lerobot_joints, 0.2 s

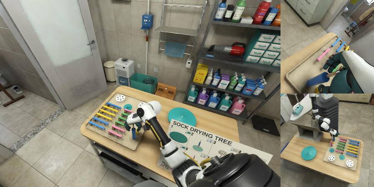R joints 8 14 102 41 -84 -44, 448 -220 115, 0 0 -100, 64 77 0, 38, tips 15 20 125, 24 74 125, 6 73 125, -10 40 66, -22 39 60. Torso joints 440. Base. Head -30 42. Camera 64 -46 790, 64 -37 -67, -50 -87 0
{"j1.pos": 8.4, "j2.pos": 14.0, "j3.pos": 102.4, "j4.pos": 41.2, "j5.pos": -84.0, "j6.pos": -43.6, "grip.pos": 40, "thumb_x.pos": 15.0, "thumb_y.pos": 20.3, "thumb_z.pos": 124.5, "index_x.pos": 23.7, "index_y.pos": 73.8, "index_z.pos": 125.2, "middle_x.pos": 6.1, "middle_y.pos": 73.3, "middle_z.pos": 125.4, "ring_x.pos": -9.7, "ring_y.pos": 39.8, "ring_z.pos": 65.7, "little_x.pos": -21.6, "little_y.pos": 39.3, "little_z.pos": 59.7, "t1.pos": 440.2, "forward.pos": 0.0, "left.pos": 0.0, "turn_left.pos": 0.0, "pan.pos": -30.0, "tilt.pos": 41.9}

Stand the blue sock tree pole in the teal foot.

{"j1.pos": 8.2, "j2.pos": 13.8, "j3.pos": 101.9, "j4.pos": 40.9, "j5.pos": -83.4, "j6.pos": -44.1, "grip.pos": 39, "thumb_x.pos": 15.1, "thumb_y.pos": 20.3, "thumb_z.pos": 124.5, "index_x.pos": 23.6, "index_y.pos": 73.8, "index_z.pos": 125.2, "middle_x.pos": 6.1, "middle_y.pos": 73.4, "middle_z.pos": 125.5, "ring_x.pos": -9.8, "ring_y.pos": 39.8, "ring_z.pos": 66.4, "little_x.pos": -21.5, "little_y.pos": 39.4, "little_z.pos": 59.7, "t1.pos": 440.2, "forward.pos": 0.0, "left.pos": 0.0, "turn_left.pos": 0.0, "pan.pos": -30.0, "tilt.pos": 41.9}
